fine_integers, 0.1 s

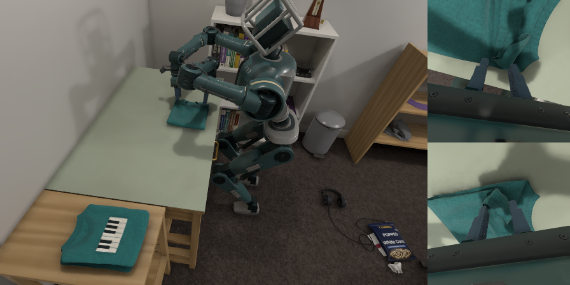R 459 -39 68, -7 15 -99, 0 -99 -15, 36. L 307 -38 65, 7 15 -99, 1 -99 -15, 36. Base. Camera 202 1039 826, 2 -71 -71, -99 -12 9
45891,-3907,6790,-29862,-127,1001,3595,30739,-3841,6458,-29880,-58,-1078,3559,0,0,0

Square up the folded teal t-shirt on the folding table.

45815,-4073,8001,-30760,-85,1015,3595,30750,-3958,7670,-30777,-110,-1124,3559,-1,0,0
